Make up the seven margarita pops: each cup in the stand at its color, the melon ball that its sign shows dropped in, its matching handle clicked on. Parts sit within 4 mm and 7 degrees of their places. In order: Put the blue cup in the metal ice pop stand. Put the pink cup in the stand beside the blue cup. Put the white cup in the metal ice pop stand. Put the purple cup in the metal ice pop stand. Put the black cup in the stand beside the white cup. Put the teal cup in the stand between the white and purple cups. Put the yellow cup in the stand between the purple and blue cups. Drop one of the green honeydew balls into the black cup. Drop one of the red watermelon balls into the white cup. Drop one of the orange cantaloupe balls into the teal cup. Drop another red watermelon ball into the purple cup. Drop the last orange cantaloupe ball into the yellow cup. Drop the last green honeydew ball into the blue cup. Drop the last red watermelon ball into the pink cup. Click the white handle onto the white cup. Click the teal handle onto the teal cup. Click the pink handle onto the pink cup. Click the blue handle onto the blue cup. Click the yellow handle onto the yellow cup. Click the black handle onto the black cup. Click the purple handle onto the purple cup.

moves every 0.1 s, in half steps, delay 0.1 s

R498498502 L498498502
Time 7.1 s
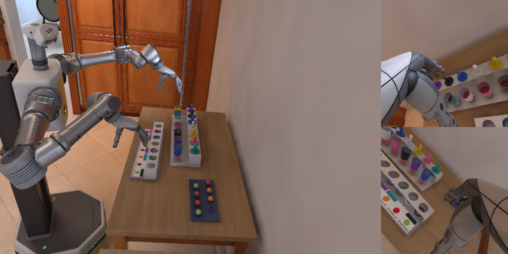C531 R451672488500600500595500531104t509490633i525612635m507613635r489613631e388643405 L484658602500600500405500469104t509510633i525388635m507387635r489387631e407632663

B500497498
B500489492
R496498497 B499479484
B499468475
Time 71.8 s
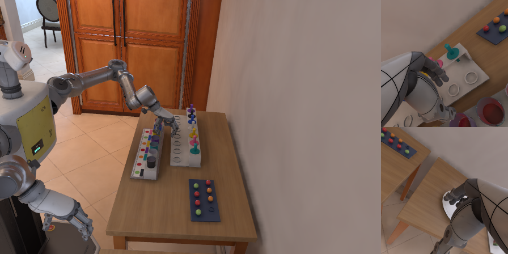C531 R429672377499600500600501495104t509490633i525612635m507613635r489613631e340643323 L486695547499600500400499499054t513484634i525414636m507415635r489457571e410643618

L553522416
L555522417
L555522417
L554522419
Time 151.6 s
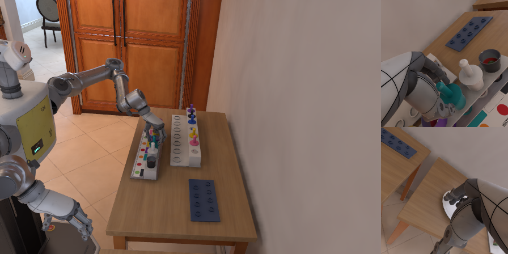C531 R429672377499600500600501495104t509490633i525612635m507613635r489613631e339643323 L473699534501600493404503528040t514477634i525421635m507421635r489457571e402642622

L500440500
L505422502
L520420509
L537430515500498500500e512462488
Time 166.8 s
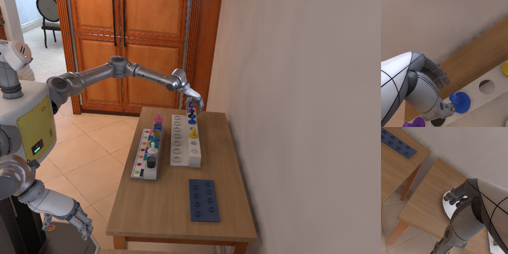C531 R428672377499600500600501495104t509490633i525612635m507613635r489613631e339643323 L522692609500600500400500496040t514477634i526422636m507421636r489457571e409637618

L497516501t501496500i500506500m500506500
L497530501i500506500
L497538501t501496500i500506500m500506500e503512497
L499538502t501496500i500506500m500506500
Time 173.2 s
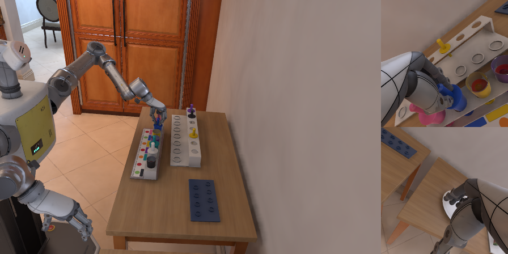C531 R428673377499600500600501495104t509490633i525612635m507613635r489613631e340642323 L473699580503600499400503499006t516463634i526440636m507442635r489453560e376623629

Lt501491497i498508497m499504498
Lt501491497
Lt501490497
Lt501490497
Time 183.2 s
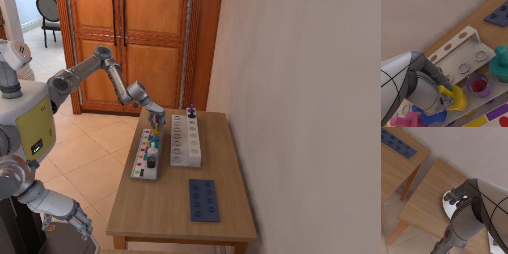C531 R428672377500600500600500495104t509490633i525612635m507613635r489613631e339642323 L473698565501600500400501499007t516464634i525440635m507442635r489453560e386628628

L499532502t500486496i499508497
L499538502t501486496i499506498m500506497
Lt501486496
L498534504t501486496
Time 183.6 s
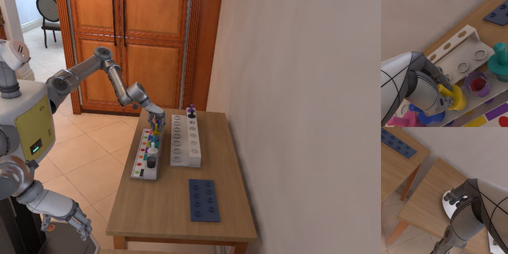C531 R428672377500600500600500495104t509490633i525612635m507613635r489613631e340642323 L473699564502600500400502499007t516464634i526440635m507442635r489453560e386630628

L499522502t501486496
L499508502t501486496
L499494502t501486496
L497484501t501486496m499506497
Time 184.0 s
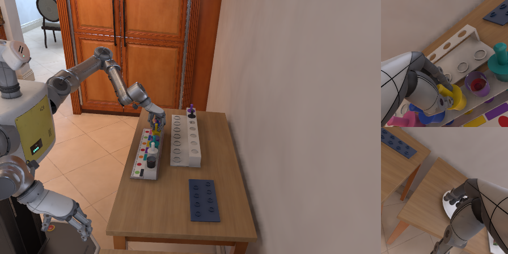C531 R428673377500600500600501495104t509490633i525612635m507613635r489613631e340642323 L473699565501600500400501499007t516464634i526440635m507442635r489453560e386630628

L496482500t501487497i498507498
Lt501487497
Lt501487496i498508497
Lt500492498i499506498m500505498
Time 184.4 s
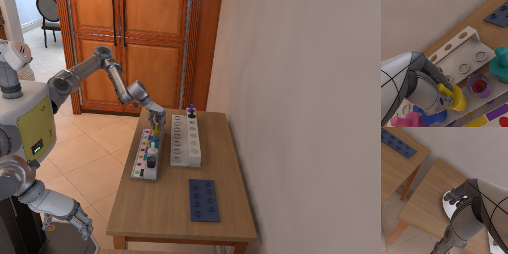C531 R429672377499600500600501495104t509490633i525612635m507613635r489613631e339643323 L473697565501600500400501499007t516464634i526439636m506442635r489453560e385628628

Lt500492498
Lt500492498
Lt501491497m500504498
L497498501
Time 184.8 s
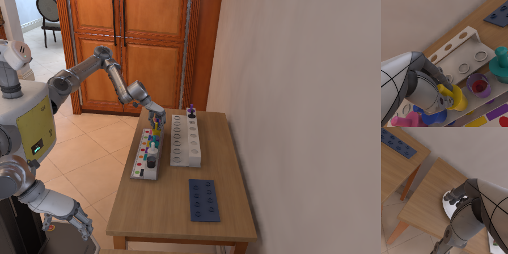C531 R429672377499600500600501495104t509490633i525612635m507613635r489613631e339643323 L473697565501600500400501499007t516465634i526440636m507442635r489453560e385628628

L498498504497500501500
L500500504496500500500
L501500503496500500500
L499502502
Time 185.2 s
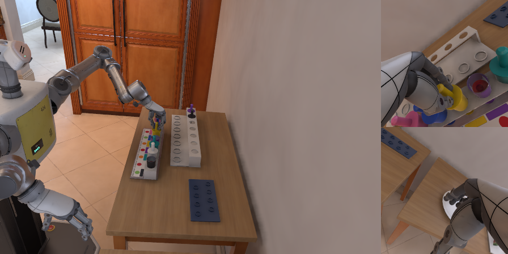C531 R429672377499600500600501495104t509490633i525612635m507613635r489613631e339643323 L473697565501600498400500499007t516464634i526440636m507442635r489453560e385628628

L497506501
L497510501
hold
hold
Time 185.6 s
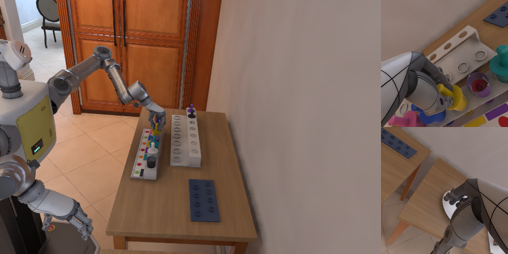C531 R429672377499600500600501495104t509490633i525612635m507613635r489613631e339643323 L473698565500600497400500499007t516464634i526440636m507442635r489453560e385628628

hold
Lt500495499i499503499m500502499
Lt500499500i500501500m500501500
L497502501t500501500i500499500m500499500
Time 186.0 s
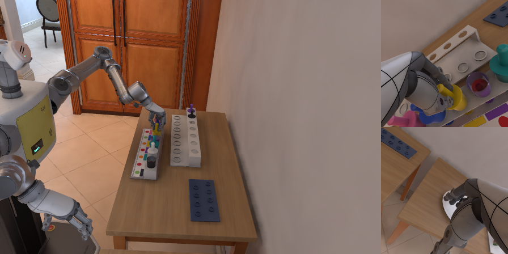C531 R429672377499600500600501495104t509490633i525612635m507613635r489613631e339643323 L473699565500600497400500499007t516465634i526440636m507442635r489453560e385628628

hold
Lt500501500i500499500m500498500
Li500498500m500498500
Lt499505500i500494500m500494500
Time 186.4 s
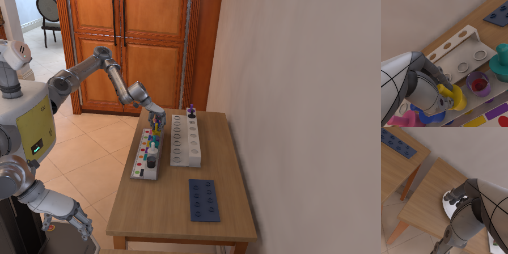C531 R428672377499600500600501495104t509490633i525612635m507613635r489613631e339643323 L473699565500600497400500499010t516466634i526439636m507441635r489453560e385629628

Lt498510499i500487499m500488500r500502505
Lt498514499i499486499m500486500r500503507
L498498499t497516499i499487500m500486500r500503507
L498498499t499507500i500494500m500488500r500501506
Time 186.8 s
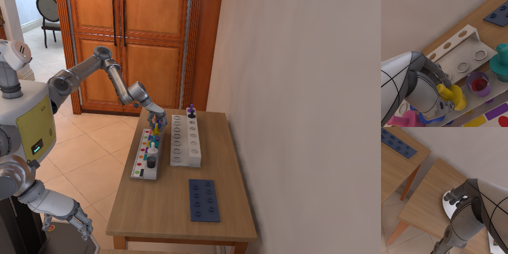C531 R429672377499600500600501495104t509490633i525612635m507613635r489613631e339643323 L473699565500600497400500499031t514475633i526427635m507430635r489455565e385629628

Lt500500501i500498501m500494501
Lt501495501m500499500
Lt501495500m500502500r500500501
Lt501496500
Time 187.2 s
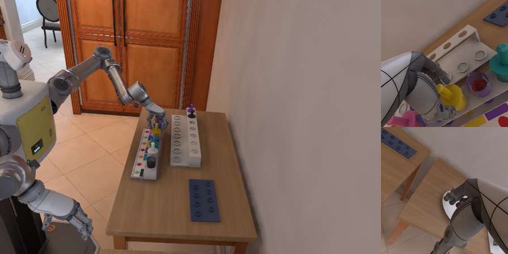C531 R429672377499600500600501495104t509490633i525612635m507613635r489613631e339643323 L473699565500600497400500499045t513481634i526421636m507419635r489456571e385629628

hold
hold
hold
L497488501
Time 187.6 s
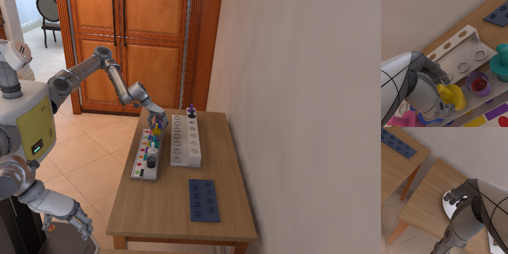C531 R429672377499600500600501495104t509490633i525612635m507613635r489613631e339643323 L473699565500600497400500499040t514477634i526421636m507421635r489457571e385629628

L497470501
L499446502
L501420503
L509408513
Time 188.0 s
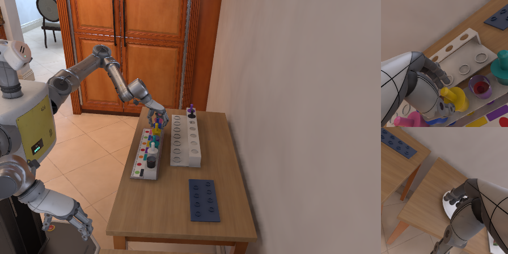C531 R429672377499600500600501495104t509490633i525612635m507613635r489613631e339643323 L473693565500600497400500499040t514477634i526421636m507421635r489457571e383626628

L521414531
L538438552
L553470572
L562500582503498499500
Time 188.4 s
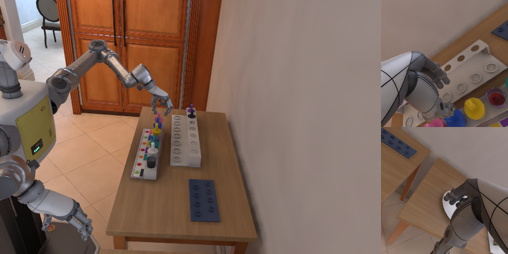C531 R428672377500600500600500495104t509490633i525612635m507613635r489613631e339643323 L478676572500600497400500499040t514477634i526421636m507421635r489457571e381620627

L564518586
L563526585503498499500e528516495
L561530584e531516494
L561528584503498499500
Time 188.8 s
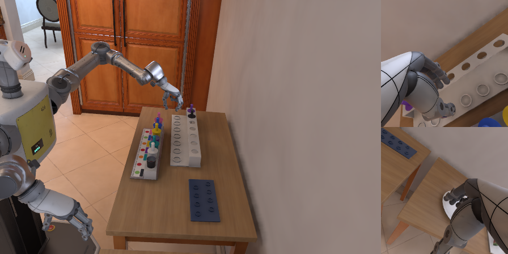C531 R429672377500600500600500495104t509490633i525612635m507613635r489613631e339643323 L492679590500600498400500498040t514477634i526421636m507421635r489457571e385622627

L563530585
L563530585503498499500
L563530585
L562530582503498497500
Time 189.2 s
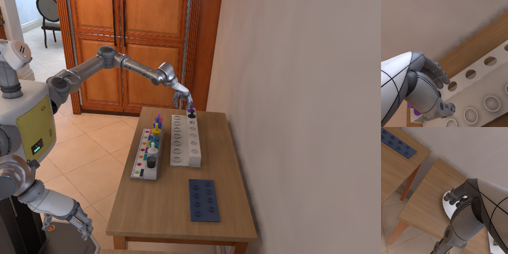C531 R429672377500600500600500495104t509490633i525612635m507613635r489613631e339643323 L506685608499600498400499497040t514477634i526421636m507421635r489457571e393627625

L559528579
L549524566503498499500
L536516547
L519508526
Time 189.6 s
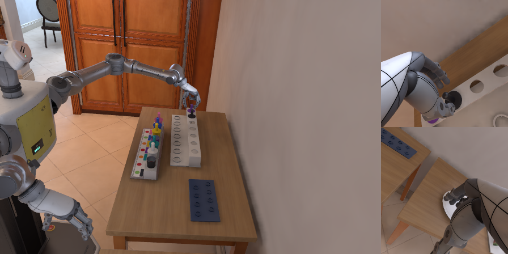C531 R429672377500600500600500495104t509490633i525612635m507613635r489613631e339643323 L519691624499600498400499496040t514477634i526421636m507421635r489457571e405634620

L506502511503498497500
L498500504
hold
hold
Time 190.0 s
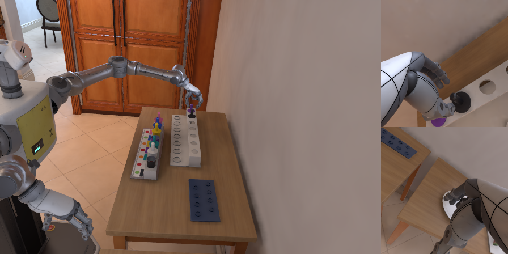C531 R429672377499600500600501495104t509490633i525612635m507613635r489613631e339643323 L521692628500600500400500495040t514477634i526421636m507421635r489457571e408636619

L498514499t500498500i500505499m500503500
L499530497t501496500i500506499m500505500
L498538499i500506500e511512496
L498538499500500500500t501496500i500504500m500505500
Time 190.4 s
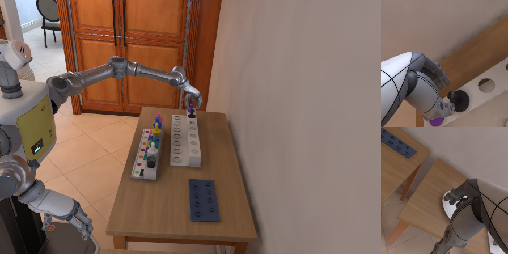C531 R429672377499600500600501495104t509490633i525612635m507613635r489613631e339643323 L521696628500600500400500495034t514475634i526425635m507424635r489457571e408638618

L498536499t501497500i500504500m500505500
L498532499t501497500i500505500m500505500
L498518499t501497500m500505500
Lt501497500i500504500m500505500
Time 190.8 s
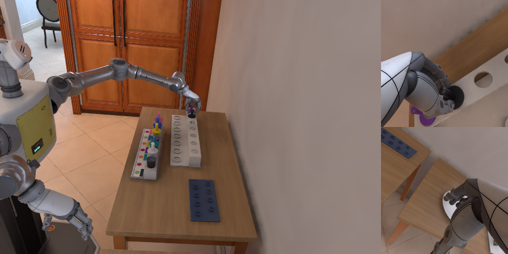C531 R429672377499600500600501495104t509490633i525612635m507613635r489613631e339642323 L522704628500600500400500495024t515471634i526431635m507430635r489457571e409641618

Lt501496500i500505500m500505500
Li500505500m500505500
Lt501497500i500505500m500505500
Lt501497500i500505500m500505500
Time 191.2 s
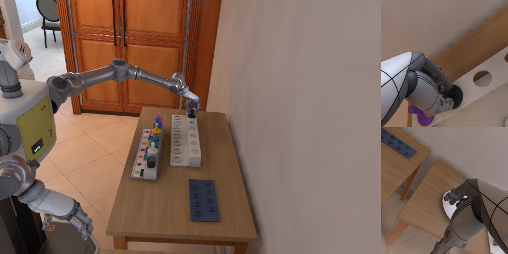C531 R429672377499600500600501495104t509490633i525612635m507613635r489613631e339642323 L522705628500600500400500495014t516467634i526436635m507437635r489457571e409641618

Lt501496500m500505500
L498494499t500501501i500500499m500505500
L496480498t500496499i499503499m500502499
L496462498t501489497i499506498m499503497r500500497
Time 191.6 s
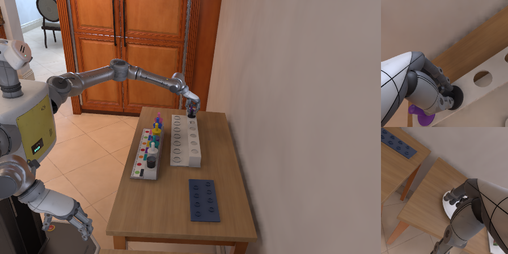C531 R429672377499600500600501495104t509490633i525612635m507613635r489613631e339642323 L522704628500600500400500495010t516466635i526439636m507441636r489457571e409641618

L496434498t501488496
L496412494t501490497r500500497
L489402480t501490497i498507498m500505498r500500497
L484404462t501490498r500500497
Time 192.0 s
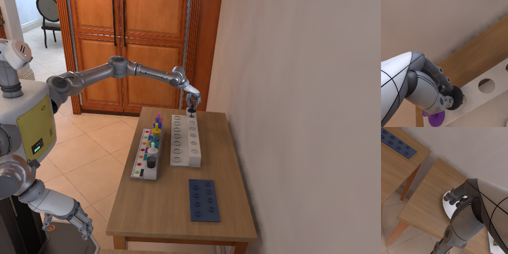C531 R429672377499600500600501495104t509490633i525612635m507613635r489613631e339642323 L521692628500600500400500495007t516464634i526440636m506441635r489457568e408636619

L475422438500502500500t501489497i498508497r500500497e480458506
L467442422t501487496i498509497r500499497
L462462408499504502500t501486496m500505498r500499497
L462480404499504502500t501486496r500499497
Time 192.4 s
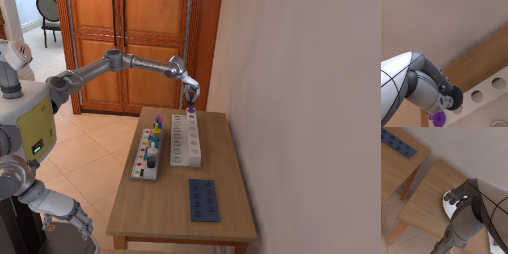C531 R429672377499600500600501495104t509490633i525612635m507613635r489613631e339643323 L518677618501600501400501496007t516464634i526440636m507442635r489456565e402627621

L462490400499504502500t501486496r500499498
L459492401497504501500t501486495r500499498
L460492399497504501500t501486495i498510496r500499499
L459492401t501486495r500499499
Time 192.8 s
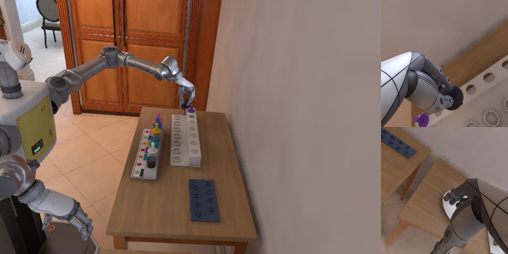C531 R429672377499600500600501495104t509490633i525612635m507613635r489613631e339643323 L509672595500600501400500499007t516464634i526440636m507442635r489455561e398625622

L459492401500504500500t501486496
L460492399t501486496i497509497e515494491
L462492400497504501500t501486496
L461492401t501486496
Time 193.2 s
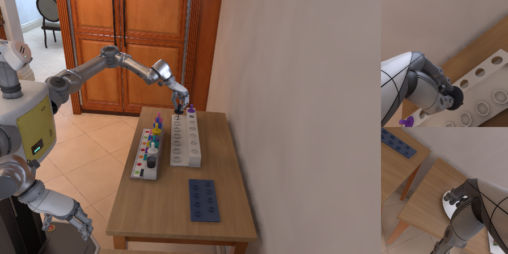C531 R429672377499600500600501495104t509490633i525612635m507613635r489613631e339643323 L501671576501600501400501501007t516464634i527441636m507442635r489454560e399624622

L459492401499504502500t501486496
L461490401499504502500t501486496
L461490401499504502500t501486496
L460492403499504502500t501486496i498510496e549500469
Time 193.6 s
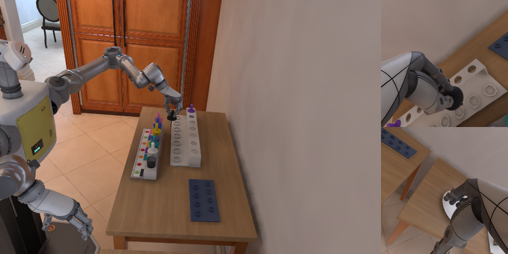C531 R429672377499600500600501495104t509490633i525612635m507613635r489613631e339643323 L492669551500600500400500503007t516464634i526440636m507442635r489454560e405624618

L460492403t501486496e550494466
L460492403500504500500t501486495e555498461
L461490401t501485495
L461492401499504502500t501485495
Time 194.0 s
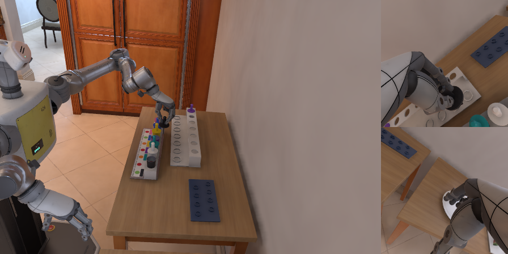C531 R429672377499600500600501495104t509490633i525612635m507613635r489613631e339643323 L485667533500600500400500505007t516464634i527441636m507442635r489454560e416624611

L459504405t501486495
L462520413500504500500t501486495
L471544432t501486496
L480562456497502501500t501486496m500504498
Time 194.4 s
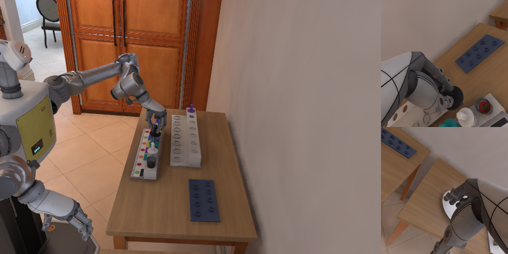C531 R429672377499600500600501495104t509490633i525612635m507613635r489613631e339643323 L477668511500600501400500508007t516464634i527441636m507442635r489454560e430625599

L487560479t501486496e517538486
L494544493t501486495e509526491
L497522501t501485495
Lt501486495
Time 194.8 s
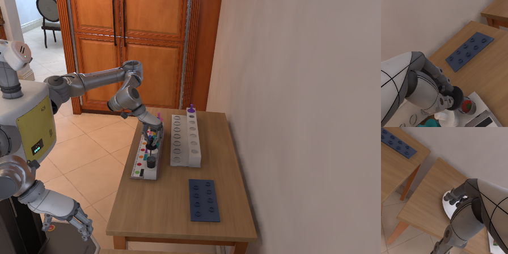C531 R429672377499600500600501495104t509490633i525612635m507613635r489613631e339643323 L473680503500600500400500509007t516464634i527441636m507442635r489454560e435633594

Lt501486496
Lt501486496
Lt501486496
Lt501486496
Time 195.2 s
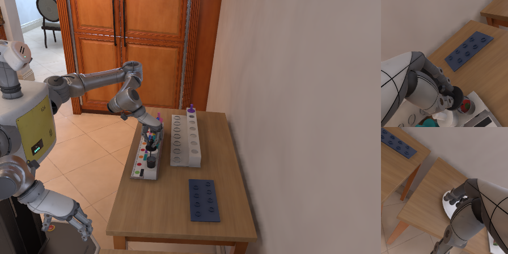C531 R429672377499600500600501495104t509490633i525612635m507613635r489613631e339643323 L473681502500600500400500509007t516464634i527441636m507442635r489454560e435633594

L498498504t501486495
L498498505t501486496
Lt501486496
Lt501486496i497510496m499504499
